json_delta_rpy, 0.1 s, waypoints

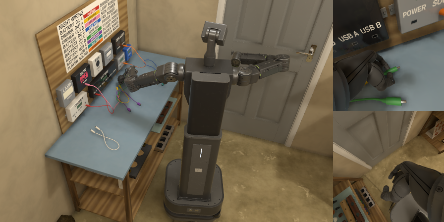R 463 -186 944, 33 62 -71, 22 -78 -58, 12, tips 14 22 91, 14 57 92, 5 36 62, -8 34 55, -18 33 50. L 521 602 765, 38 -4 -93, -8 -100 1, 1, tips 15 -29 90, 15 -47 91, 6 -38 53, -8 -35 47, -18 -34 43. Base. Camera -1437 174 2120, 77 3 -64, 6 -100 3

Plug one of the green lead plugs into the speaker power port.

{"right": {"position": {"x": -1.0, "y": -0.4, "z": -0.6}, "rotation": {"roll": 0.1, "pitch": 0.0, "yaw": 0.0}, "thumb": {"thumb_x": 0.0, "thumb_y": -0.2, "thumb_z": 0.1}, "index": {"index_x": 0.0, "index_y": 0.1, "index_z": 0.0}, "middle": {"middle_x": -0.1, "middle_y": 0.0, "middle_z": -0.5}, "ring": {"ring_x": -0.2, "ring_y": 0.2, "ring_z": -0.5}, "little": {"little_x": 0.3, "little_y": 0.3, "little_z": -0.8}}, "left": {"position": {"x": -4.7, "y": -4.8, "z": 16.6}, "rotation": {"roll": -0.1, "pitch": -0.2, "yaw": 0.4}, "grip": 0.00, "thumb": {"thumb_x": 2.0, "thumb_y": -16.1, "thumb_z": -9.9}, "index": {"index_x": 4.0, "index_y": 16.0, "index_z": -11.0}, "middle": {"middle_x": 0.0, "middle_y": -0.1, "middle_z": 0.1}, "ring": {"ring_x": 0.1, "ring_y": 0.0, "ring_z": -0.2}, "little": {"little_x": 0.4, "little_y": 0.2, "little_z": 0.1}}, "base": {"forward": -0.1, "left": 0.0, "turn_left": 0.0}}
